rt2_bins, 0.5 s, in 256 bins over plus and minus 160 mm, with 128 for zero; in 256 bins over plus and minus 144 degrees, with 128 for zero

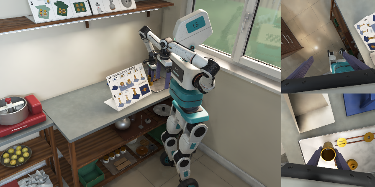R 112 -544 70, 0 0 -100, 4 -100 1, 51. L 333 167 452, 0 0 -100, 0 -100 0, 128. Base. Camera 956 1436 1222, -30 -80 -52, -94 33 5

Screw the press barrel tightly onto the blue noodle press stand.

0 133 124 152 128 128 129 173 128 128 128 128 128 128 0 128 128 128
